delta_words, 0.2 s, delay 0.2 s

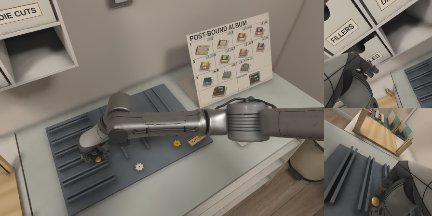R -217 669 378, 0 100 0, -97 0 -25, 15, tips 15 29 134, 16 73 136, 6 47 80, -11 44 71. L -338 307 264, 0 100 0, 65 0 -76, 104, tips 9 10 133, 25 -112 135, 7 -113 135, -11 -113 131. Base. Camera 1473, 0 74 67, 100 0 0

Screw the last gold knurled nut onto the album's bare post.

R right 1 down 1 tipaway 0 close 11t501507500i501490499m500500500r500500500 L right 0 tipaway 0 B500500500
